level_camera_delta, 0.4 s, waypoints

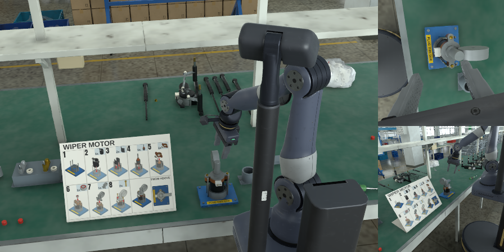R 95 921 1327, -16 97 20, -34 -24 91, 57. Base. Camera 1200, -1 53 85, 100 2 0

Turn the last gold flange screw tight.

R507495491506484499553 B500500500
